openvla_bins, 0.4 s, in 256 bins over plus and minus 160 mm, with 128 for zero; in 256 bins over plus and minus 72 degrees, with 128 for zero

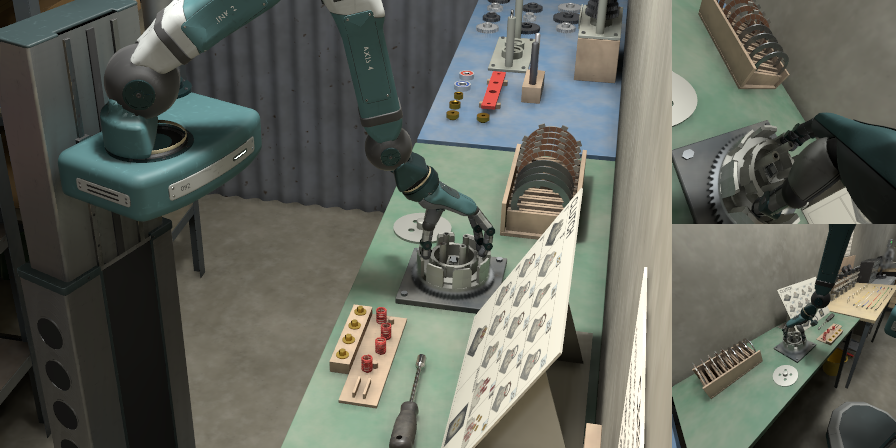R 202 44 1852, 3 89 45, 99 -9 11, 81, tips 16 0 125, 24 97 127, 6 96 126. Base. Camera 1041, -2 -86 -50

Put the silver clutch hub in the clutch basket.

128 107 116 128 128 128 254 128 126 128 128 128 128 128 128 127 128 128 128
